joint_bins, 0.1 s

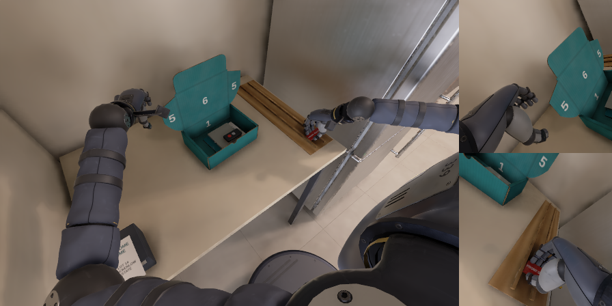R joints -4 53 -25 111 21 -50 42, 444 -320 826, 1 0 -100, 100 1 1, 21, tips 16 27 124, 21 62 125, 3 65 126, -13 64 123, -27 61 109. L joints 48 38 -45 83 55 -39 4, 699 190 1022, 33 -21 -92, -83 40 -39, 59, tips 15 -10 125, 21 -83 125, 4 -84 125, -12 -84 121, -27 -86 109. Torso joints 789. Base. Camera 145 273 1474, 51 -34 -79, -58 -81 -2

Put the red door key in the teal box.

128 131 130 135 131 122 129 4 128 128 128 128 128 128 128 128 128 128 128 128 128 128 128 128 129 128 129 128 128 128 157 128 128 128 128 128 128 128 128 128 128 128 128 128 128 128 128 128 128 128
